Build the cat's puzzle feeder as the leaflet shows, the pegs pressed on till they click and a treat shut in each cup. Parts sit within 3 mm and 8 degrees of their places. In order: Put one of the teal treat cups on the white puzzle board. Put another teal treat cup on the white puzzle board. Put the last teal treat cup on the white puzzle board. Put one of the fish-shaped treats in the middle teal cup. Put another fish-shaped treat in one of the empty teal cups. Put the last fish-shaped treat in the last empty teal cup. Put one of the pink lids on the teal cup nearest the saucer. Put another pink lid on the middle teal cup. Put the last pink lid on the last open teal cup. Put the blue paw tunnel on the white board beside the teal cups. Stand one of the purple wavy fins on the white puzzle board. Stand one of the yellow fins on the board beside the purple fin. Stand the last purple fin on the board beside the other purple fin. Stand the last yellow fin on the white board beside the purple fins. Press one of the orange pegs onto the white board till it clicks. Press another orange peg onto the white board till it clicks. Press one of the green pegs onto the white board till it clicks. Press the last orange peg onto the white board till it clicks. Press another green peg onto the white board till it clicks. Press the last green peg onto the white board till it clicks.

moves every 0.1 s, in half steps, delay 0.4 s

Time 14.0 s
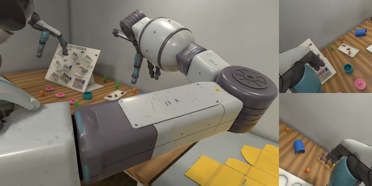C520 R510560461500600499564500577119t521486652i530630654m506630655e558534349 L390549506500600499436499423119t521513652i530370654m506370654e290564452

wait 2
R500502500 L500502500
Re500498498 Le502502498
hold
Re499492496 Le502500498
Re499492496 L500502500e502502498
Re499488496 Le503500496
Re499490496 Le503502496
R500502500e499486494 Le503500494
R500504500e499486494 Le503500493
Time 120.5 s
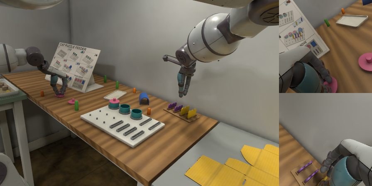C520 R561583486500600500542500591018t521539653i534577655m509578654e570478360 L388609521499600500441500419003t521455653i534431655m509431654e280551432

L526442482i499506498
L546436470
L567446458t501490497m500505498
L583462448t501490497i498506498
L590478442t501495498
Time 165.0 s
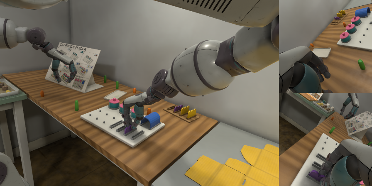C520 R499603431494600503422494562001t521546653i533567654m509568654e569488333 L402583506500600500406500465030t522467653i534417655m509416654e271519459

R502502498t500499500i500502500m500502500
Rt500494500i500507500m500508500
R502500498t500493500i500507500
R502494500t500495500m501505500
R502486500t501499500
R504474503
R509462506
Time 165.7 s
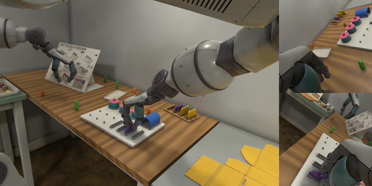C520 R499604431494600503422494562008t521543653i533571655m508572654e569488333 L402583506500600500406500465030t522467653i534417655m509416654e271519459

R528454524500502500500
R551454542500504500500e503478505
R571462558500504500500
R581474568500504500500
R586488571500506500500
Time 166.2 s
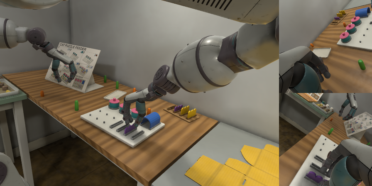C520 R500598431494600503422494562017t521539653i533576655m509577654e569486330 L402583506500600500406500465030t522467653i534417655m509416654e271519459

R588494571500506498500e503504541
R586498571500506498500e503504547
R586498573500506498500e501508549
R586500571500506498500e499514551
R588496571502506498500i500501500e496512552
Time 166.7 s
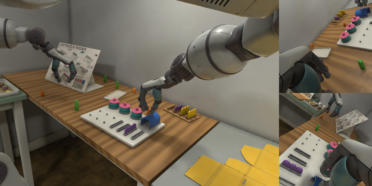C520 R519590447494600503424494565017t522539653i533577655m509577654e570484335 L402583506500600500406500465030t522467653i534417655m509416654e271519459

R587502569500506498500e495516558
R586502571500506498500e495518562
R584506571500506498500e491518568
R584508571500506498500e487520571
R576512563502506498500e483522568
